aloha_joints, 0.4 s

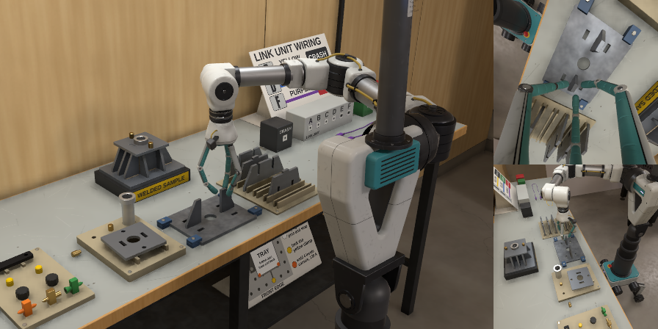R joints 96 24 -89 92 -88 93 -116, 507 3 69, -1 -3 -100, 100 8 -1, 28, tips 0 -23 199, 17 9 199, -17 10 199. Torso joints 306. Base. Camera -667 916 868, 69 -58 -44, -64 -77 2
[1.682, 0.416, -1.562, 1.612, -1.544, 1.627, -2.028, 0.16, 0.000, -0.023, 0.199, 0.017, 0.009, 0.199, -0.017, 0.010, 0.199, 0.306, 0.000, 0.000, 0.000]

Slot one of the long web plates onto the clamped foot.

[1.737, 0.446, -1.525, 1.607, -1.494, 1.685, -2.058, 0.17, 0.000, -0.022, 0.199, 0.018, 0.010, 0.199, -0.018, 0.010, 0.199, 0.306, 0.000, 0.000, 0.000]
